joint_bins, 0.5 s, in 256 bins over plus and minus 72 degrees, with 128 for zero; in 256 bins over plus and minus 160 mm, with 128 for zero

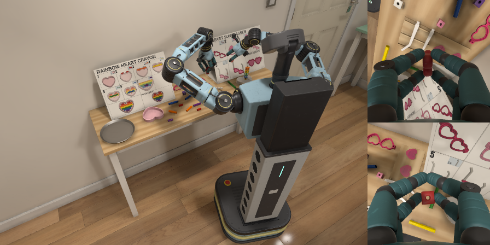R joints 101 21 -77 98 73 -77 131, 533 51 227, 56 34 -76, 59 -80 8, 0, tips 19 -8 127, 19 4 126, -19 14 130, -19 -17 131. L joints 131 53 -110 103 -65 88 93, 470 211 202, 13 -12 -98, 69 72 0, 7, tips 19 10 131, 19 -14 131, -19 -14 130, -19 11 131. Torso joints 543. Base. Camera -736 522 923, 73 -9 -68, -16 -99 -4

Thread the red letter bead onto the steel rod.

128 128 128 128 128 128 128 0 128 128 128 128 128 128 128 128 128 128 128 128 128 128 128 128 128 128 128 0 128 128 128 128 128 128 128 128 128 128 128 128 128 129 118 127
